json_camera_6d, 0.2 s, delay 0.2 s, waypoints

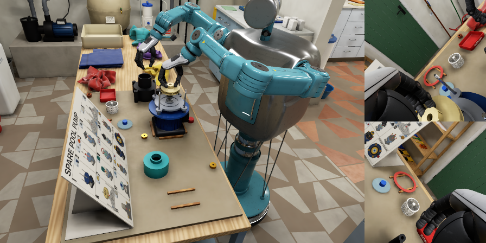R -175 -273 1233, -7 80 59, -83 28 -48, 29, tips 15 25 124, 24 69 126, 7 69 125. L -49 -154 1039, -8 80 59, 99 2 11, 22, tips 15 -26 124, 24 -63 125, 6 -63 125. Base. Camera 735, 7 -80 -59
{"right": {"position": [-0.175, -0.273, 1.233], "rotation": [0.553, 0.526, -0.647, -0.831, 0.283, -0.480], "gripper": 0.029, "thumb": [0.015, 0.025, 0.124], "index": [0.024, 0.069, 0.126], "middle": [0.007, 0.069, 0.125]}, "left": {"position": [-0.049, -0.154, 1.039], "rotation": [-0.078, -0.598, 0.798, 0.994, 0.020, 0.112], "gripper": 0.022, "thumb": [0.015, -0.026, 0.124], "index": [0.024, -0.063, 0.125], "middle": [0.006, -0.063, 0.125]}, "base": [0.000, 0.000, 0.000]}

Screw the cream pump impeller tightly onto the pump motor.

{"right": {"position": [-0.175, -0.273, 1.233], "rotation": [0.553, 0.526, -0.647, -0.830, 0.283, -0.480], "gripper": 0.029, "thumb": [0.015, 0.026, 0.124], "index": [0.024, 0.068, 0.126], "middle": [0.007, 0.069, 0.125]}, "left": {"position": [-0.050, -0.145, 1.045], "rotation": [-0.077, -0.598, 0.798, 0.994, 0.020, 0.110], "gripper": 0.008, "thumb": [0.016, -0.042, 0.120], "index": [0.023, -0.055, 0.122], "middle": [0.006, -0.056, 0.122]}, "base": [0.000, 0.001, 0.000]}
